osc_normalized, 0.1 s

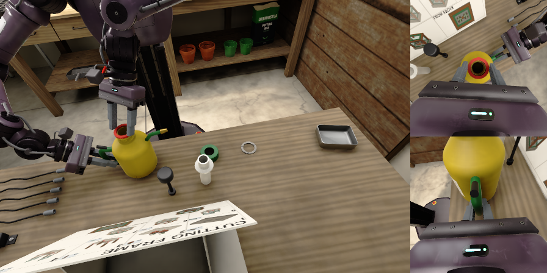R 459 -128 825, 3 79 -61, 100 -3 0, 16. L 459 -53 961, 40 -29 -87, -59 -81 0, 50. Base. Camera 891 125 1375, -64 7 -76, 18 98 -6

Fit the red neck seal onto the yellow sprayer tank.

[0.000, 0.000, 0.000, 0.000, 0.000, 0.000, 1.00, 0.001, 0.000, -0.012, 0.000, 0.000, 0.000, 0.26, 0.000, 0.000, 0.000]
